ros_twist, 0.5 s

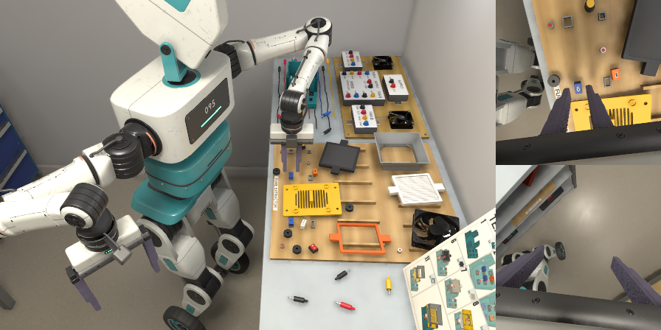R 220 -470 229, 0 0 -100, -40 -92 0, 128. L 317 162 62, 0 0 -100, 91 41 0, 30. Base. Camera 705 -711 993, -39 61 -69, 87 48 -6

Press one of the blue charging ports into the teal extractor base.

right_twist: {linear: {x: 0.000, y: 0.000, z: 0.000}, angular: {x: 0.00, y: 0.00, z: 0.00}}
right_gripper: {position: 0.128}
left_twist: {linear: {x: 0.000, y: -0.002, z: -0.057}, angular: {x: 0.00, y: 0.00, z: 0.00}}
left_gripper: {position: 0.030}
cmd_vel: {linear: {x: 0.000, y: 0.000}, angular: {z: 0.000}}
